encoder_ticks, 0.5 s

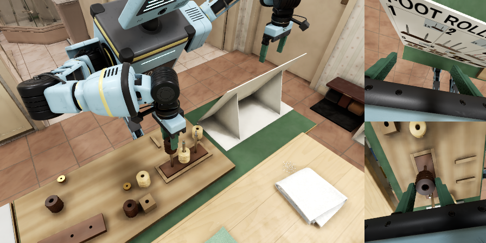R joints 145 41 -99 98 -72 94 -29, 523 -210 174, 0 0 -100, -100 9 0, 39. L joints 4 131 41 99 125 -89 33, 483 343 252, 0 0 -100, 0 -100 0, 110. Torso joints 323. Base. Camera 900 -457 702, -56 44 -71, 64 77 -2
3700,2515,920,3164,1224,3114,1720,39,2089,3540,2517,3172,3475,1038,2422,110,323,0,0,2048

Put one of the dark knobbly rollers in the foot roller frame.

3623,2527,863,3210,1146,3009,1740,30,2089,3539,2517,3173,3475,1037,2422,110,323,0,0,2048
